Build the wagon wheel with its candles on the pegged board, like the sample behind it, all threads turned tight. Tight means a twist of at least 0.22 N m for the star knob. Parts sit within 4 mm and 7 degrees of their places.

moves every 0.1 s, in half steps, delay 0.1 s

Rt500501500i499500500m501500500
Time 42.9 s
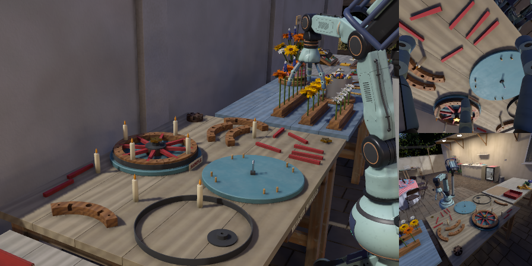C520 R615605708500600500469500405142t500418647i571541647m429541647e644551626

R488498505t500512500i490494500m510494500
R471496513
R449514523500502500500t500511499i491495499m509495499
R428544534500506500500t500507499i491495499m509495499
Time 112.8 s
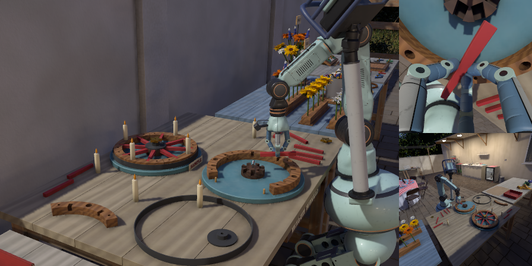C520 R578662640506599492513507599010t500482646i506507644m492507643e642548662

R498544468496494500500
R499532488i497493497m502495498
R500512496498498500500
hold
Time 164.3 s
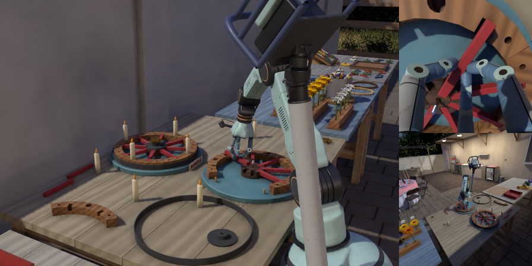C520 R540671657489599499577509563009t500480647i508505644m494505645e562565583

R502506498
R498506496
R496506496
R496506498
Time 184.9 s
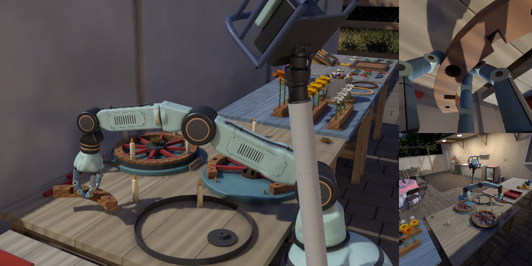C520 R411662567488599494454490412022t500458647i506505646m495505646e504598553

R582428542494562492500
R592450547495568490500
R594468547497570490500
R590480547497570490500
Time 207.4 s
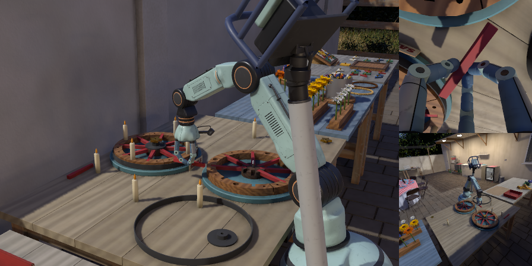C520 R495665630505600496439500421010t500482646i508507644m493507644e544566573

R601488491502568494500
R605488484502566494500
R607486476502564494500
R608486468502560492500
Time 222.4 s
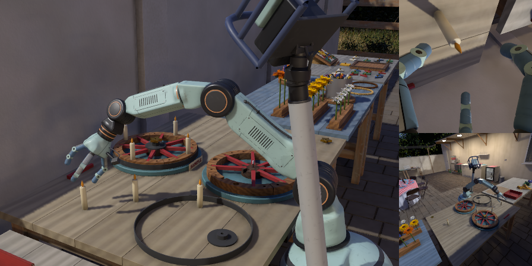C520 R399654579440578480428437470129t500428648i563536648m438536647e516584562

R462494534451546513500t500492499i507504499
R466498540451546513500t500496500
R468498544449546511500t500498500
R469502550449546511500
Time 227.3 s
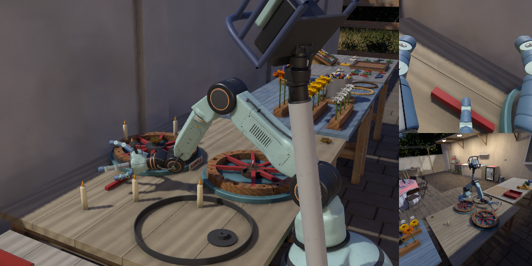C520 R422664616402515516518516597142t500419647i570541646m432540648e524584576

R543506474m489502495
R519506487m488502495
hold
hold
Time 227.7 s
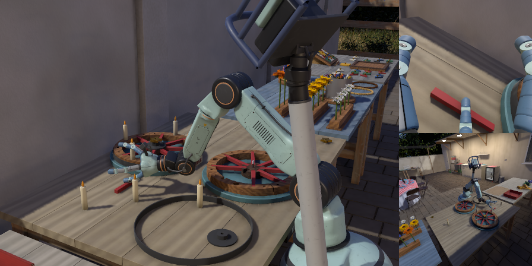C520 R428664613402515515518516597142t500419647i570541646m432540647e527581575

R500488502502498492500t500506500i495497500m498498498
R502476504509498484500t500512500i489494500m507495499
R504480508520492469500i490494500m512495501
R505496512531486452500t500509500i490494500m513495501
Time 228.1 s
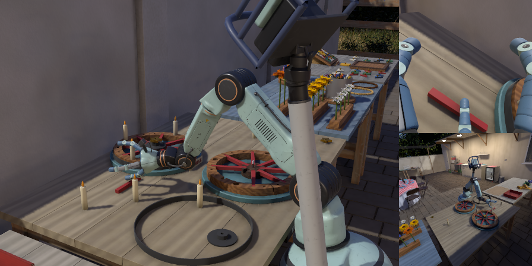C520 R429661614404526514516506598127t500429647i561535647m437536646e531575572

R505506514535482444500t500506500i490494500m512494501
R505506512533480444500t500505500i490494500m510494500
R503504510526480453500t500505500i490494500m510494500
R502504508522480461500t500506500i490494500m510495500
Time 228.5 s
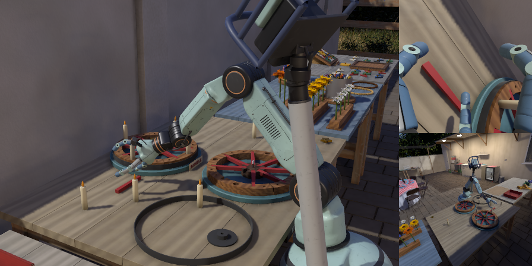C520 R430663616417555512501480598106t500435647i551529647m448530647e534571570

R502508506520480463500t500507500i490494500m510494500
R500508504518478465500t500508500i490494500m510494500
R500508504516478467500t500509500i490494500m510494500
R502510504514478465500t500509500i490494500m510494500
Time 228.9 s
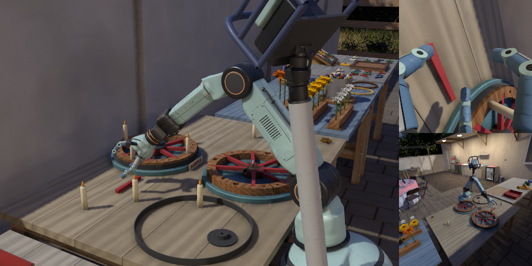C520 R431665618434574509477468592080t500445647i538522647m461523647e533572569

R500512502514472459500t500509500i489494500m511494500
R500514502517462451500t500510500i489494500m511494500
R500516506515456449500t500512500i495497500m506497500
R500516508513454447500t500513500i495497500m505497500
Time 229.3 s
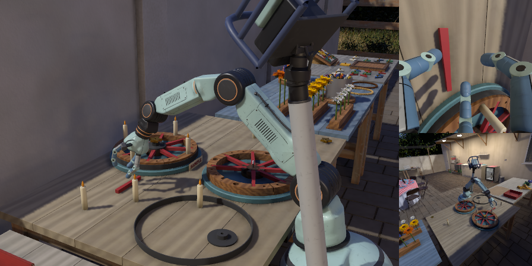C520 R431668618460592504443472578054t500457647i527515647m472516647e525580572

R498518504509454448500t500513500m503498500
R496520502503456452500t500503499i496498499m504497499
R498524502498462460500t500504500i499500500m502499500
R500534500497474472500t500504499i497498499m504498499
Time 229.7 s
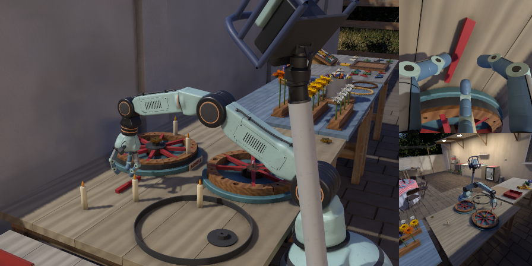C520 R432672619494600500416495554043t500467647i523514646m476514646e511603576

R500534498499484486500t500503500i501500500m500501500
R500520498t500503500m499500500
R500504500500498498500
Rm499500500
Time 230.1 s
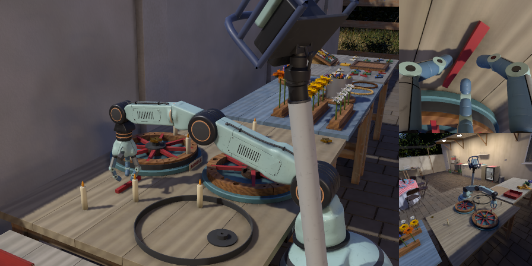C520 R432677619500600499412501548040t500471647i524513646m476514646e508611577

hold
hold
hold
R502512502500502500500
R506524502
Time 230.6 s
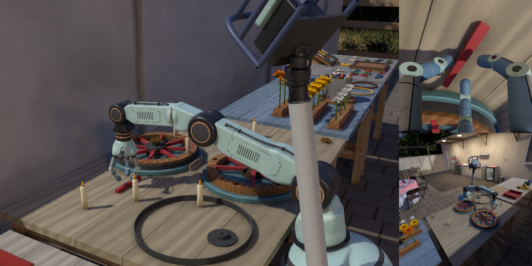C520 R432677619501600499412501548040t500472647i524514646m476514646e508613578

R504532502500502502500
R502532500
R500522500
hold
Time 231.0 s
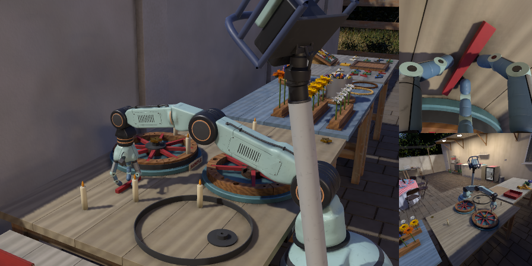C520 R433683619500600499413500549040t500472647i524514646m476514646e508611578

hold
Rt500506500i496498500m504498500
hold
Rt500506500i496498500
Rt500506500i496498500m504498500
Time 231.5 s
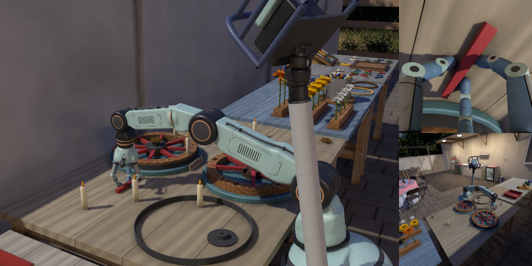C520 R433684619500600499413500549032t500477647i521512647m479512646e508611578

Rt500506500i496498500m504498500
Rt500506500i496498500m504498500
Rt500506500i496498500m504498500
Rt500501499i496497500m501499500
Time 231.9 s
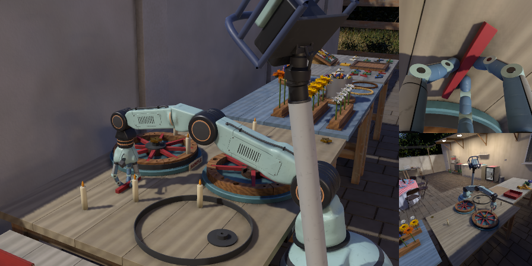C520 R433684619500600499413501549023t500482647i518511647m482510647e508611578

Rt500500499i495497500m499500500
Ri495496500
Rt500502499i499498499m501499499
Rt500506498i496497497m506496498
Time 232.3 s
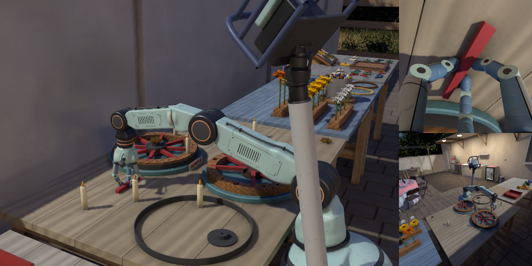C520 R433683619500600499413500549021t500481647i514509648m482511647e508611578

Rt500510496i493495495m510494496
Rt500511495i490493494m510493495
R502496500500502500500i492493495m507494496
R508478500500508500500i496492497m503494498
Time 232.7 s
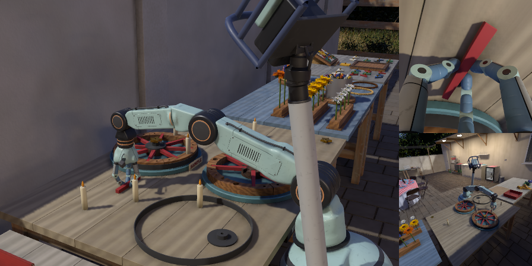C520 R433684619500600499413501549013t500483647i509509644m490509644e508611578

R520456499500520500500i496494497m504495497
R548452501500540500500
R576460502500556502500
R584472500500564502500
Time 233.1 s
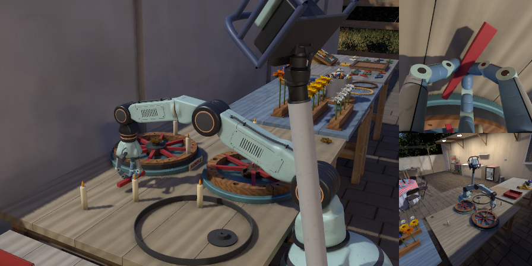C520 R440676619499600499425500567011t500483647i508509644m491509643e516594576

R582482498498568502500
R576490500498570500500
R572488502498570500500i497493497m502494498
R568488502498568500500
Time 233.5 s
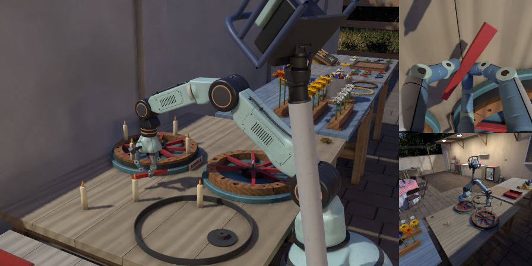C520 R457672619497600499468500595011t500483646i508509644m491509643e528578573

R564490499498568500500
R562492499498568502500
R560490501498568502500
R560490501496570502500
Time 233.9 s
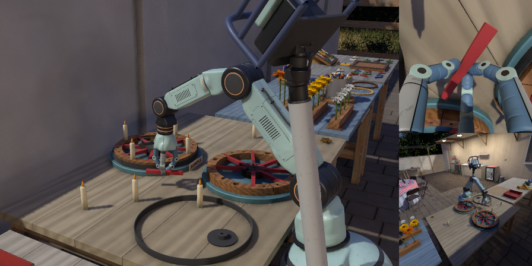C520 R471670620495600500519501598011t500483647i507509644m491508643e537569570

R560492501496568502500
R560492501496568500500
R560490501496568500500
R558490499496568502500
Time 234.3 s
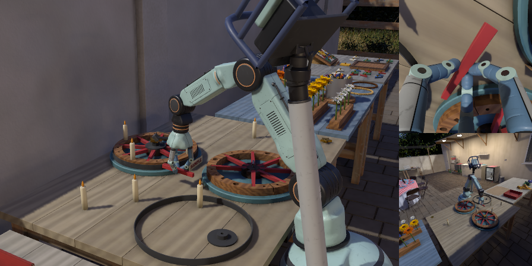C520 R484668620494600500565504576011t500483647i507509644m491508643e545563567

R558490501496568502500
R560490501496568502500
R560490501496568502500i497492498m501494499
R562490499494568502500
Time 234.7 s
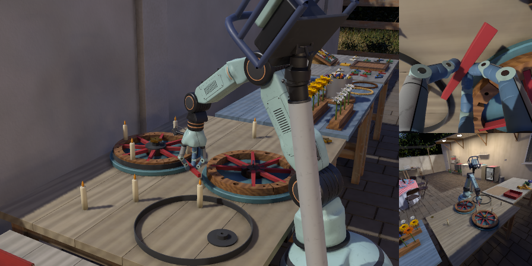C520 R497666620492600501594507533011t500483647i507509644m491508643e553558563

R564490499494568502500
R566490501494568502500
R568490502494568502500
R574490500494568502500
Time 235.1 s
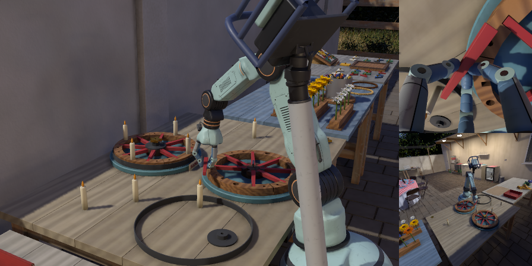C520 R512663620490600501598510482011t500483647i507508644m491508644e560554558

R578490500494568502500
R584494500494566502500
R586504503494562502500i498491497m502494498
R564524501494546500500
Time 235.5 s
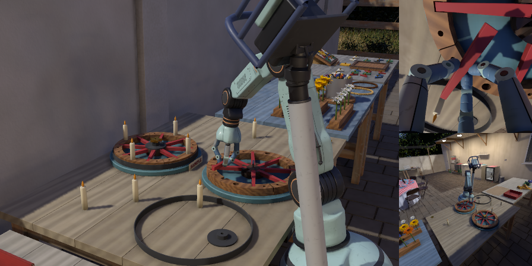C520 R529662621488599502576510436011t500483647i507508644m491508644e566551553

R536540500496528498500
R514532501498512498500
hold
hold
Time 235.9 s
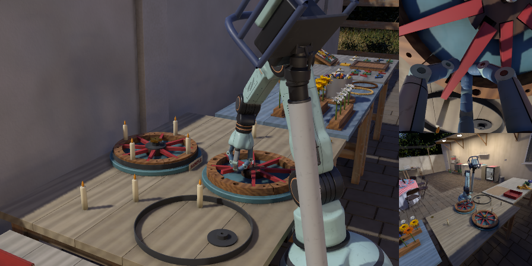C520 R536668621489599501563508423011t500482647i507508644m491508644e565551555

hold
R500502500502500500500
R500504502502502500500
R500506500
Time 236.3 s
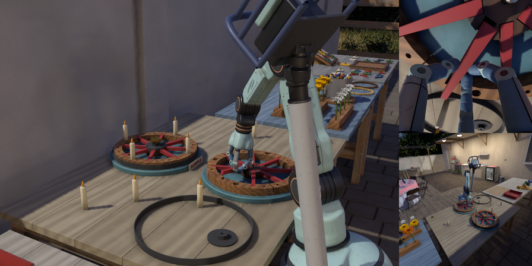C520 R536668621489599502563509423011t500482647i507508644m491508644e565551555

R500508500
R500508500
R500508502
R500506504
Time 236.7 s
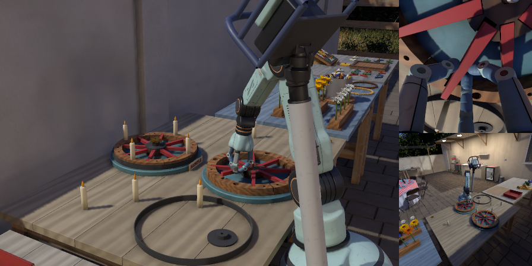C520 R536670621489599502563509423011t500482647i507508644m491508644e565552556

R500504504
R500504504
R502506504
R502508502
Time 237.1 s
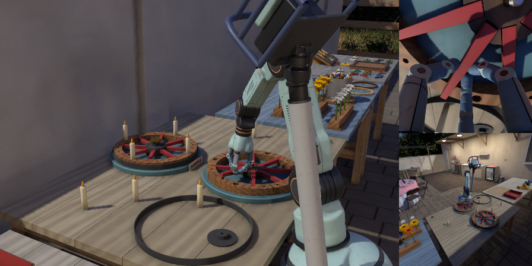C520 R536671622489599502563509423011t500482647i507508644m491507644e564552557

R502506498
R502506498
R504506498
R502506498502502498500
